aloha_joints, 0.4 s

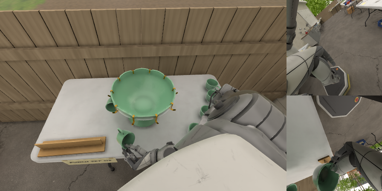R joints 16 56 -100 128 -58 -50 -39, 322 -108 97, 96 27 -8, -23 61 -76, 0, tips 17 42 134, 26 57 136, 7 56 135, -11 47 60. L joints 96 68 -90 116 127 -105 -137, 484 299 353, 0 0 -100, 93 -37 0, 21, tips 14 -25 134, 16 -76 135, 7 -47 80, -11 -43 71. Torso joints 772. Base. Head -38 50. Camera 115 -47 726, 50 -39 -77, -61 -79 0
[1.673, 1.194, -1.567, 2.020, 2.224, -1.825, -2.393, 0.20, 0.014, -0.025, 0.134, 0.016, -0.076, 0.135, 0.007, -0.047, 0.080, -0.011, -0.043, 0.071, 0.288, 0.983, -1.752, 2.228, -1.019, -0.879, -0.683, 0.00, 0.017, 0.042, 0.134, 0.026, 0.057, 0.136, 0.007, 0.056, 0.135, -0.011, 0.047, 0.060, 0.772, 0.000, 0.000, 0.000, -0.657, 0.878]

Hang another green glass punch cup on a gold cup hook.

[1.673, 1.195, -1.567, 2.023, 2.224, -1.824, -2.392, 0.19, 0.015, -0.024, 0.134, 0.016, -0.076, 0.135, 0.007, -0.047, 0.080, -0.011, -0.044, 0.071, 0.418, 0.837, -1.678, 2.153, -0.874, -1.036, -0.860, 0.00, 0.015, 0.060, 0.127, 0.023, 0.045, 0.131, 0.006, 0.050, 0.133, -0.011, 0.047, 0.060, 0.773, 0.000, 0.000, 0.000, -0.657, 0.878]
